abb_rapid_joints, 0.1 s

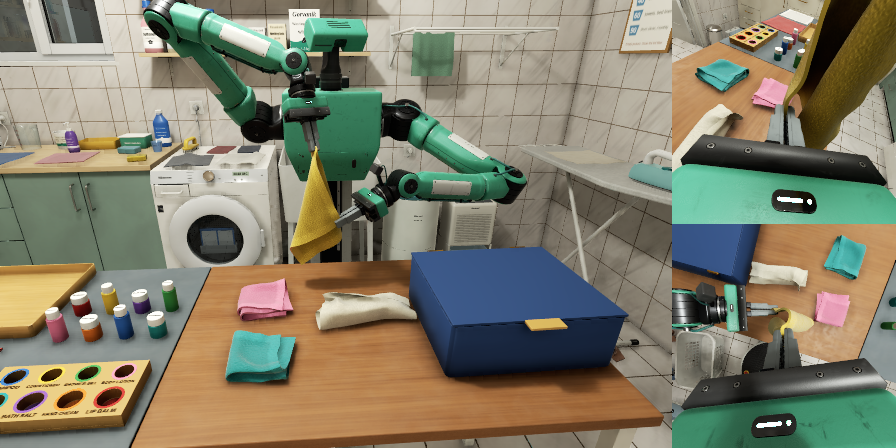R joints 150 30 -121 127 -67 54 58, 452 -63 1182, 37 19 -91, 45 -89 0, 3. L joints 55 46 -70 126 -119 32 7, 497 -2 992, 31 -87 -39, -94 -34 2, 3. Torso joints 631. Base. Camera 1455 -65 1391, -92 5 -39, 6 100 0
T_ROB_R: MoveAbsJ [149.7,29.9,-120.7,126.8,-66.9,53.7,57.7], vmax, fine, tool0;
T_ROB_R: g_MoveTo 2.8;
T_ROB_L: MoveAbsJ [54.7,46.1,-69.7,126.1,-118.9,31.7,7.0], vmax, fine, tool0;
T_ROB_L: g_MoveTo 2.9;
Set_torso [630.6];
Set_base [0.0,0.0,0.0];

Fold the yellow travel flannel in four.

T_ROB_R: MoveAbsJ [147.1,32.0,-119.8,125.9,-66.7,54.0,50.3], vmax, fine, tool0;
T_ROB_R: g_MoveTo 3.1;
T_ROB_L: MoveAbsJ [58.6,47.7,-71.4,125.6,-112.1,34.4,2.7], vmax, fine, tool0;
T_ROB_L: g_MoveTo 3.4;
Set_base [0.0,-0.1,0.0];
